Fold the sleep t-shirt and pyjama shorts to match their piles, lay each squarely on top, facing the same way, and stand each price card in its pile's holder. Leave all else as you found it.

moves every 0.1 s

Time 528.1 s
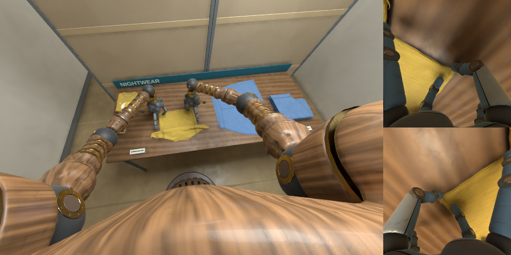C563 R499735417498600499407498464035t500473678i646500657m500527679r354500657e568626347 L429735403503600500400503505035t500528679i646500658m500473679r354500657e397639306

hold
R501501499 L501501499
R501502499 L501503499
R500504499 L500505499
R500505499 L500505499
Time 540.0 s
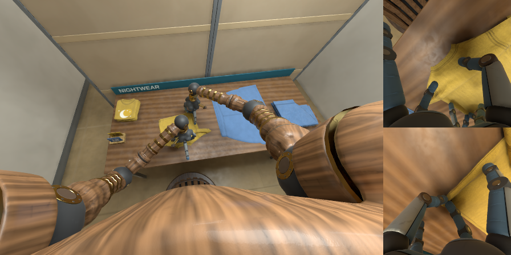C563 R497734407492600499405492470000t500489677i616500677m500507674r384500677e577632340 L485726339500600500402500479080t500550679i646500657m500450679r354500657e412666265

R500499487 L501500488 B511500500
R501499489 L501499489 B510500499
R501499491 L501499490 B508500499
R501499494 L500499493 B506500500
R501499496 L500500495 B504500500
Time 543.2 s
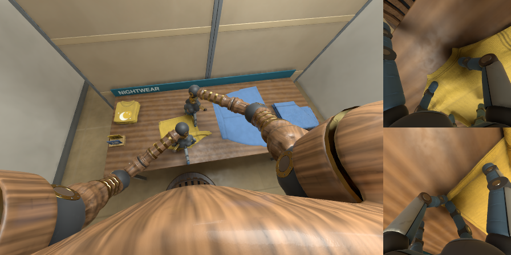C563 R498734403492600499405492470000t500489677i616500677m500507674r384500677e580634339 L485737334500600500402500478080t500550678i646500657m500451678r354500657e409667262

Lt500493498i494500505m500509498r506500505
Lt500489497i493500506m500515496r507500506
Li492500506m500512497r508500506
L500501499t500495500i492500506m500506499r508500506
R500499501 Lt500499501i492500506m500500501r508500506
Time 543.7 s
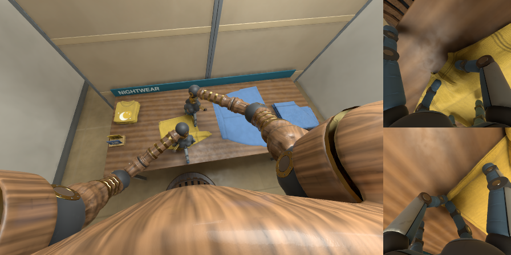C563 R498734403492600499405492470000t500489677i616500677m500507674r384500677e580634338 L485737334500600500402500478056t500539676i636500665m500464675r364500665e409667262

R500499503 Lt500501502i492500505m500498502r508500505
R500499504 Li492500505m500497502r508500505
R500499505 Lm500497502r506500504
R500499507 Lt500502501i501500500r499500500
R499499508 Li505500497r495500497
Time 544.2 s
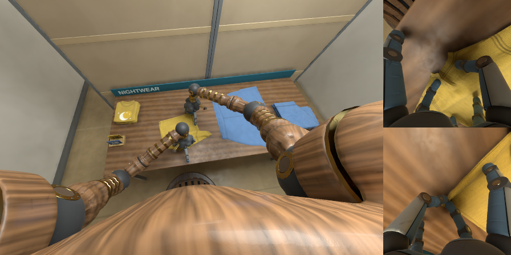C563 R498734406492600499405492470000t500489677i616500677m500507674r384500677e578633340 L485737334500600500402500478058t500539677i629500670m500462677r371500670e409667262

R499499510500501501500 Lt500502501i507500495m500497501r493500495
R499499511 Li507500495r493500495
R500499513 Li507500495m500496502r493500495
R499499514 Li506500496r494500496
R500499515500500501500 Lt500502501i504500497r496500497
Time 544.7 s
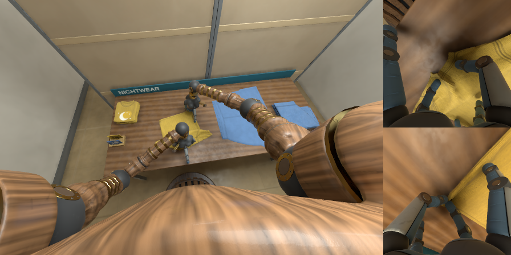C563 R497735414490600498405490471000t500489677i616500677m500507674r384500677e573631343 L485737334500600500402500478059t500540677i639500663m500462677r360500663e409667262

R499499516 Li503500498r497500498
R500499516501501501500 Li502500498r498500498
R499498516
R499498516500501501500 Li501500499r498500498
R499499514
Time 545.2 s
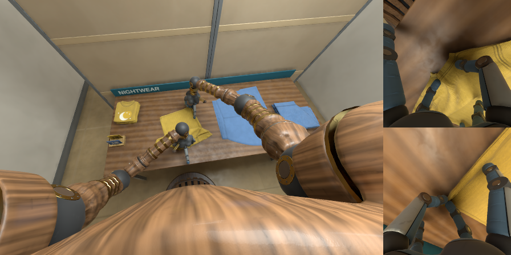C563 R497734423488599498405488472000t500489677i616500677m500507674r384500677e565628346 L485737334500600500402500478059t500540677i642500661m500461677r361500664e409667262

R499499513
R499499512501500501500
R499498510 Li501500500
R500499508500501501500
R500499507
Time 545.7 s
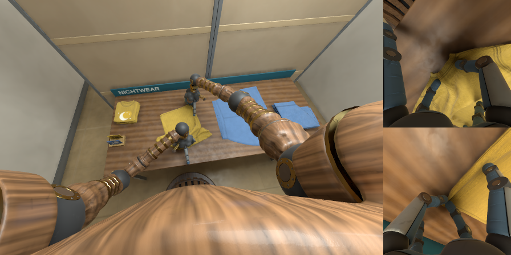C563 R497735430487599497405487473000t500489677i616500677m500507674r384500677e558625349 L485737334500600500402500478059t500540677i643500660m500461677r359500662e409667262

R500499506 Li501500499
R500498505
R500498503
R500498501
hold
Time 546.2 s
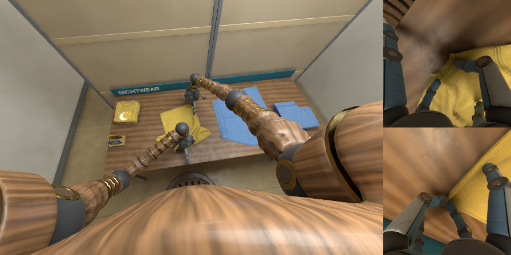C563 R497734432487599498405487473000t500489677i616500677m500507674r384500677e554623350 L485737334500600500402500478059t500540677i642500661m500461677r359500662e409667262

hold
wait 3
R500499499500500501500
R501499500500500502500
R501499501499501503500
R502498503499501504500
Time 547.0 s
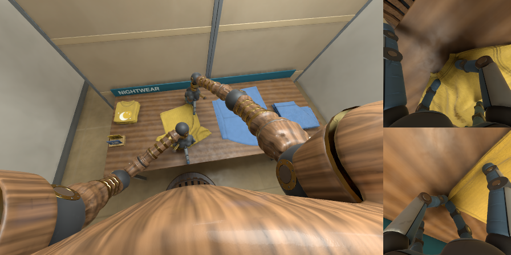C563 R497735433484599497405484474000t500489677i616500677m500507674r384500677e553623350 L485737334500600500402500478059t500540677i642500661m500461677r359500662e409667262

R502498504500501504500
R502498504499501505500
R502498504499501506500
R502498504499501505500
R502498503499501504500
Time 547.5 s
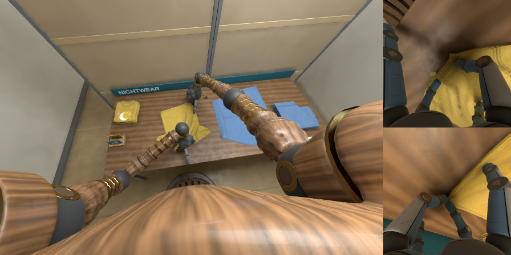C563 R497734436475597495406474476000t500489677i616500677m500506674r384500677e550621351 L485737334500600500402500478059t500540677i642500661m500461677r359500662e409667262

R501498502500501504500
R501498500500501503500
R501498499500501502500
R501497498500500501500
hold
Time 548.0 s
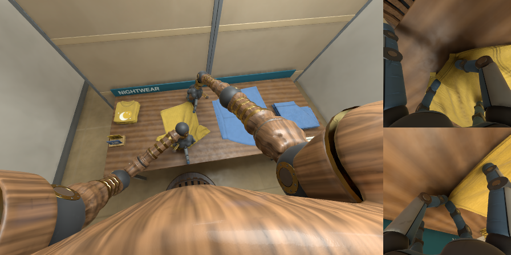C563 R498734438470595495408469477000t500489677i616500677m500506674r384500677e546619352 L485737334500600500402500478059t500540677i642500661m500461677r359500662e409667262

hold
hold
hold
L500497499t500501501i502500498m500499501
L500491499t500498500i499500500m500504499r499500499
L500487499t500496499i495500504m500506498r503500503
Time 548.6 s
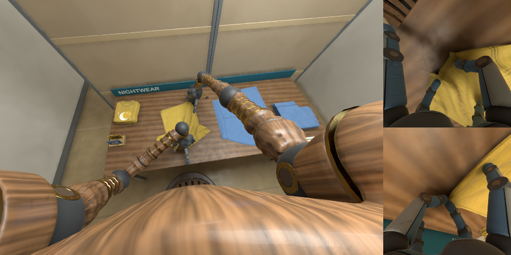C563 R498734438470595495408469477000t500489677i616500677m500506674r384500677e546619351 L485735334500600500402500478058t500539678i639500663m500462678r360500663e409667262

L500485499t500501501i505500496m500498501r495500496
L502485499i505500496m500496502r495500496
L503486500500499500500t500501501i509500492m500497502r494500494e508502500
L508487503t500497499i505500496m500504499r498500498
L513487506500499500500t500498500i504500496m500502500r498500498
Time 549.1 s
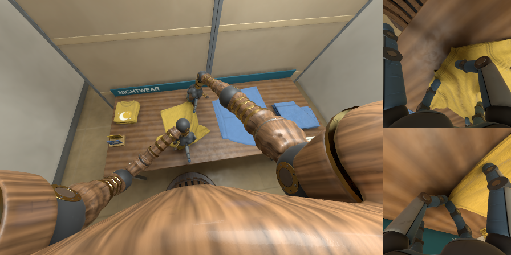C563 R498734438470595495408469477000t500489677i616500677m500506674r384500677e546619352 L488727335500600500403500477057t500539678i643500660m500462678r358500661e412667263

L518489507500499500500t500496499i503500497m500507498r497500497e528505503
L519492508500498500500t500488496i498500502m500517493r500500499
L520493509t500497501i501500499m500502501r496500496e512497520
L521494511501499500500t500497499i499500501m500504499r496500496e499489536
L523495513501499500500t500505503i502500498m500492504r493500494e495484545
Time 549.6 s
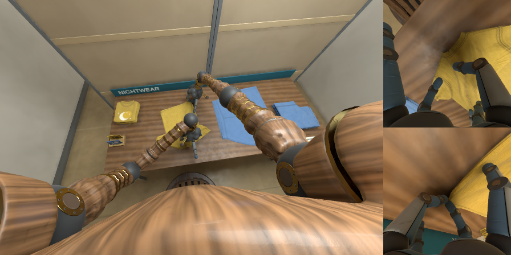C563 R498734438470595495408469477000t500489677i616500677m500506674r384500677e545619352 L499723341499600499403499475043t500532677i644500659m500470677r360500663e420666272

L524495514501498499500t500501501m500497502e497481546
L527496515501498499500t500499500i500500499m500501500r495500496e506483541
R500497496 L529498516500498499500t500499500i501500499m500500501r497500497e515486534
L530500516500498499500t500497499i500500501m500504499r499500499e519487529
L528500516501497499500t500492497i496500503m500511495r503500502e520487526
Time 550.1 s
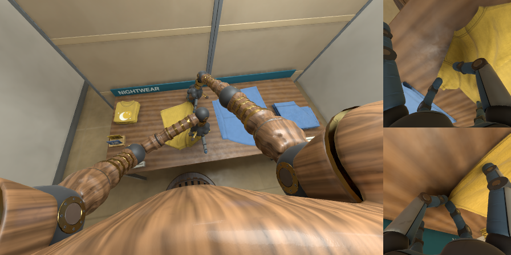C563 R497734438470595495408469477000t500489677i616500677m500506674r384500677e545619351 L514722350499600499404499471043t500532678i646500657m500469678r355500658e426658292

L525501515t500501500i499500500m501500500r499500499
L522502514501498499500t500497499i498500501m500506498r503500502
L519502512t500503502i505500495m500495503r497500498
L516502510501499499500t500499500i505500495m500501500r499500500
L513502508501499499500t500493497i503500497m500511495r504500504
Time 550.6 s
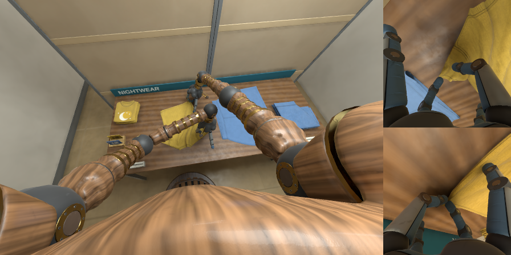C563 R497734438470595495408469477000t500489677i616500677m500506674r384500677e545619351 L526723357499600500405499468037t500530678i639500663m500473677r354500658e436652302

L511501507501499499500t500501501i506500494m500499501r500500499
L509501505500499499500t500496499i505500496m500506498r501500501
L508502504t500504503i509500492m500491504r495500496
L505501502
Li504500496
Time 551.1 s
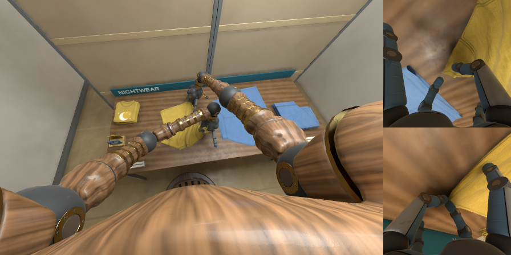C563 R497734438470595495408469477000t500489677i616500677m500506674r384500677e545619351 L531724359500600500406500467038t500529679i644500660m500472678r356500659e441649306

Li504500497
hold
Li503500497
Li501500499
L499499499
L498499499
hold
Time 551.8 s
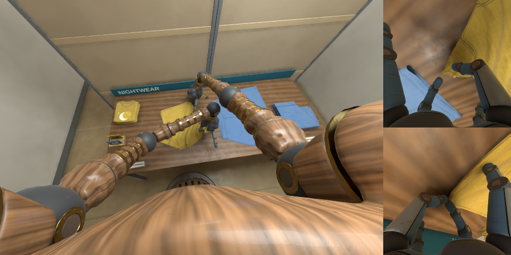C563 R497734438470595495408469477000t500489677i616500677m500506674r384500677e545619351 L530724359500600500406500467040t500530679i646500657m500470679r356500659e441649306

hold
hold
hold
R499497494 L498499497 B501499500
R498497492 L496499495 B503497500
R497497490 L496500493 B505495501
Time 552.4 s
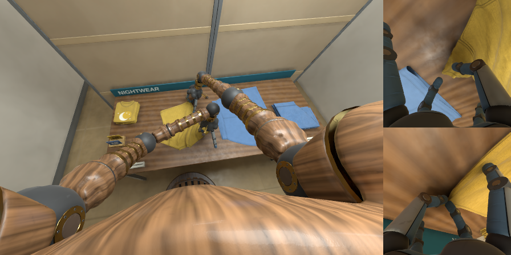C563 R497734437470595495408469477000t500489677i616500677m500506674r384500677e548621351 L530724359500600500406500467040t500530679i646500657m500470679r356500659e440650305

R497498489 L496500492 B507494501
R496499488 L495500490 B508493501
R494498487 L493499489 B509492501
R493498485e510504497 L492499488 B510491501
R493498485 L492499486 B511490501
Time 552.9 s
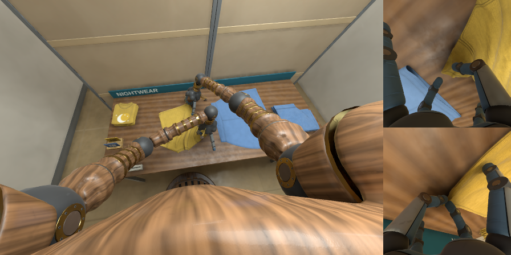C563 R494734430470595495407470477000t500489677i616500677m500506674r384500677e558626347 L526724353500600500406500467040t500530679i646500657m500470679r356500659e436654300

R493498486 L492500485 B511490502
R493499486 L492500486e491505493 B511490502
R492499485 L491499486 B511490501
R493499486 L491499487 B511490501
R493498487 L493499488 B510491501
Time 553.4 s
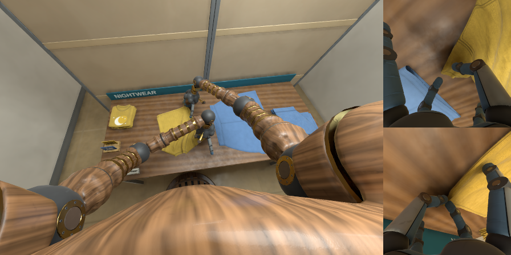C563 R490734423470595495408469477000t500489677i616500677m500506674r384500677e564629344 L522724346500600500406500467040t500530679i646500657m500470679r356500659e431657293

R494498489500501500500 L494500489500501500500 B509492501
R495499489 L494500490 B507493501
R495499490 L495499491 B506494501
R497499493 L495499493 B505495501
R498498496 L497499495
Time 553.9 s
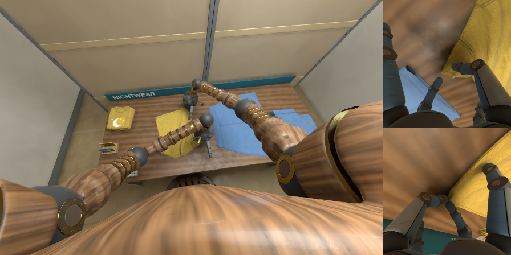C563 R488734419470595495407469478000t500489677i616500677m500506674r384500677e567632342 L520724342500600500405501467040t500530679i646500657m500470679r356500659e429660289

B501499500
hold
R499498498
hold
hold
L499501500
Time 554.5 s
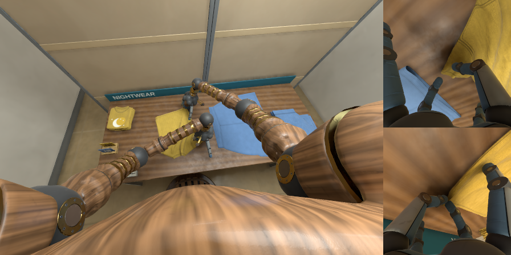C563 R488734419470595495407469478000t500489677i616500677m500506674r384500677e567632342 L520724342500600500405500467040t500530679i646500657m500470679r356500659e430660289

L498504500500501500500t500501500
L496507500500502500500
L495509501500502500500t500502500m500498500
L495511502500502501500t500501500
L495512502500503501500t500501500
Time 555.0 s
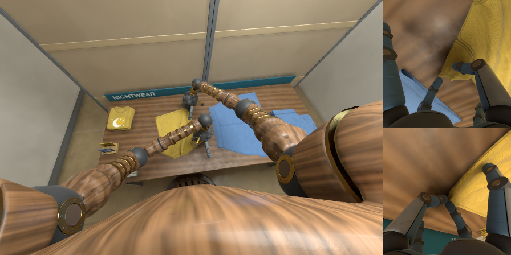C563 R488734419470595495407469478000t500489677i616500677m500506674r384500677e567632342 L518729343499600500405499470043t500531679i646500657m500469679r356500659e429660289

L495511502500503500500
L495510502500502500500
L497507501
L498504500500501500500
L498502499
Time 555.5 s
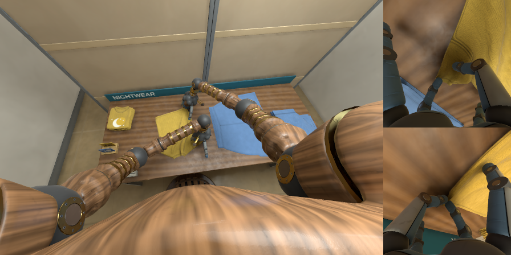C563 R488734419470595495407469478000t500489677i616500677m500506674r384500677e567632342 L516734344499600499403499474044t500532679i646500657m500468679r356500659e429660289

hold
hold
hold
L500501499
L500503499
L499504499
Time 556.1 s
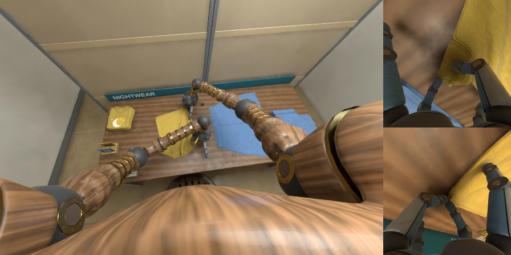C563 R488734419470595495407469478000t500489677i616500677m500506674r384500677e567632342 L516735344499600499403499474044t500532679i646500657m500468679r356500659e429660289

L499505499
L499505499
L499503499
L499502499
Lm500499501
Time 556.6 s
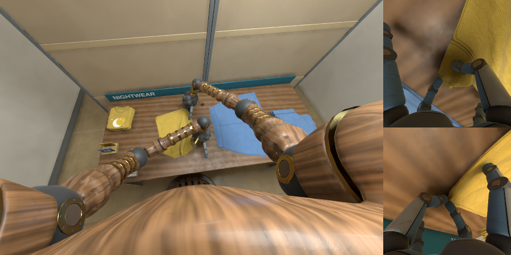C563 R488734419470595495407469478000t500489677i616500677m500506674r384500677e567632343 L516737344499600499403499474044t500532679i646500657m500469678r356500659e429660289

Lt500501500
hold
Lt500499500m500500501r498500498
L498502498t500494498i498500502m500507498r500500499
L497502498t500487494i493500506m500517492r503500502
L497502498t500479489m500529483r505500504
L497500498t500477487i492500506m500532479r506500505
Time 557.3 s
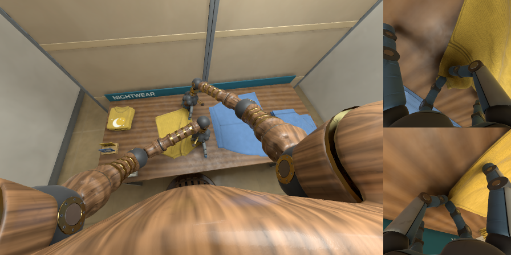C563 R488734419470595495407469478000t500489677i616500677m500506674r384500677e567632342 L516737344499600499403499474005t500515671i640500662m500490667r364500666e429661288

L497499498i492500506m500522486r505500504
L497499498t500490495i492500506m500513493r504500503
L497499498i492500505r504500503
L497499498t500487493i492500505m500515491
L497500498t500486493i492500505m500514493r503500502
